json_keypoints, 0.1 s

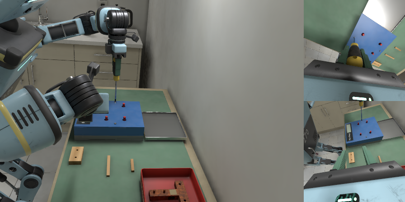R 414 -264 1040, 1 82 -57, 100 0 2, 48. L 497 93 1029, 1 0 -100, 24 -97 0, 33. Base. Camera 468 -926 1393, 17 88 -43, 99 -14 9
{"right": {"points": [412.5, -362.3, 1108.0, 379.5, -263.7, 1039.1, 447.8, -263.6, 1040.3]}, "left": {"points": [496.2, 93.6, 1148.8, 503.3, 67.8, 1028.9, 490.8, 119.0, 1028.7]}, "base": [0.0, 0.0, 0.000]}

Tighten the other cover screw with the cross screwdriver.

{"right": {"points": [412.8, -362.4, 1107.9, 379.7, -263.7, 1039.0, 448.1, -263.7, 1040.2]}, "left": {"points": [496.3, 93.9, 1145.8, 496.4, 83.3, 1025.9, 497.6, 103.5, 1025.8]}, "base": [0.1, -0.1, 0.000]}
